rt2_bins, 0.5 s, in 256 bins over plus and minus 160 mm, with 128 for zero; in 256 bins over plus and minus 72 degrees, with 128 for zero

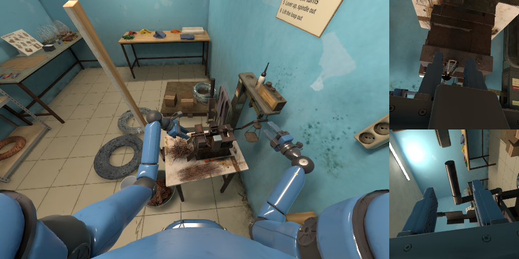R 561 -393 372, 96 28 -5, -5 -1 -100, 50. L 583 47 287, 11 -66 -74, 99 17 0, 32. Base. Head 0 50. Camera 107 0 907, 64 0 -77, 0 -100 0

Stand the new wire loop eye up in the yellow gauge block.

0 128 128 128 128 128 128 119 128 123 120 131 129 128 240 128 128 128 128 128
